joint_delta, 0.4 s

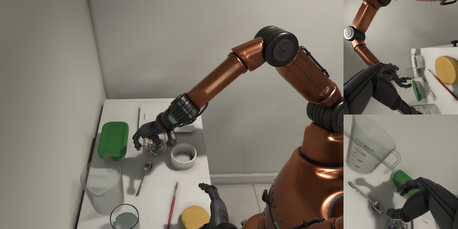R joints -16 41 -9 90 112 -27 -101, 625 -124 106, 7 4 -100, 95 -30 5, 42, tips 13 12 104, 20 67 105, 5 67 105, -8 34 55. L joints 17 26 0 112 -116 -61 -7, 481 129 148, 62 -47 -63, 37 88 -30, 81, tips 13 19 99, 18 -97 100, 3 -98 101, -11 -98 98. Torso joints 23. Camera 561 525 851, -2 -74 -68, -100 3 0

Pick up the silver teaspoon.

R500562487476464512523501t500500500i500499500m500500500r500500501 L564517518469531370416500t499500500i500499499m500500500r500501499
